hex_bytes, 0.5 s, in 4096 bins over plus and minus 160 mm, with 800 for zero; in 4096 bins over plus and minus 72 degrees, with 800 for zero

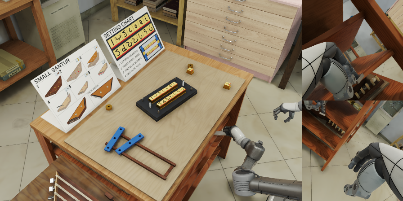R 806 1337 1206, -8 100 4, -86 -9 50, 41, tips 14 23 134, 26 79 135, 7 80 135, -11 43 71. L 457 1366 1124, -39 72 58, 41 70 -59, 0, tips 22 -48 87, 19 -50 134, 7 -47 81, -11 -43 72. Base. Camera 1843, 0 70 72, 100 0 0

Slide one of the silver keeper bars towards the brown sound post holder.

8008008008008008009BE8008008008008008008008008008008008007CF73F6EB800800800FFF8008008007FE7D2812800800800800800800800800800
